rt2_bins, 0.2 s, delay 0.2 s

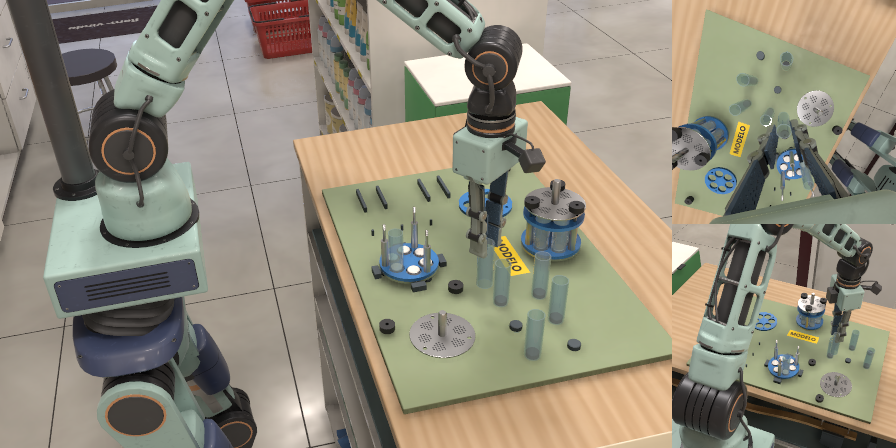R 512 -153 155, 1 0 -100, -82 -57 0, 24. Base. Camera 148 -1032 832, 13 82 -56, 98 -20 -7

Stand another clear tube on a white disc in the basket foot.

0 110 153 143 128 128 136 229 128 128 128
